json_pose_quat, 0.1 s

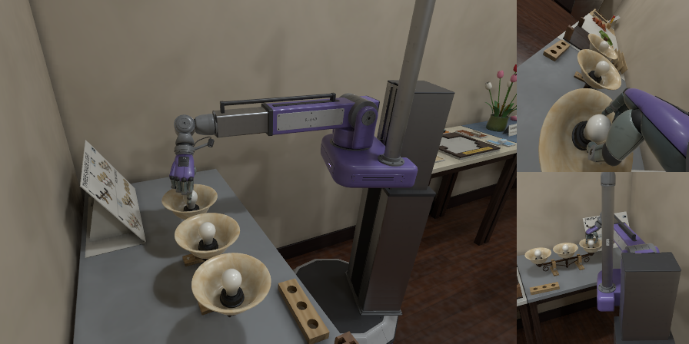R 650 269 188, 1 0 -100, -6 100 0, 31, tips 15 14 122, 15 82 123, 7 36 87, -8 31 79, -18 33 71. Base. Camera 447 1177 726, -2 -90 -44, -100 2 1
{"arm": {"position": [0.650, 0.269, 0.188], "rotation": [0.004, -0.031, 0.999, -0.001], "gripper": 0.031, "thumb": [0.015, 0.014, 0.122], "index": [0.015, 0.082, 0.123], "middle": [0.007, 0.036, 0.087], "ring": [-0.008, 0.031, 0.079], "little": [-0.018, 0.033, 0.071]}, "base": [0.000, 0.000, 0.000]}

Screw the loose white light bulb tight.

{"arm": {"position": [0.649, 0.269, 0.188], "rotation": [0.000, -0.035, 0.999, 0.000], "thumb": [0.015, 0.013, 0.122], "middle": [0.007, 0.037, 0.087], "ring": [-0.008, 0.031, 0.078]}}
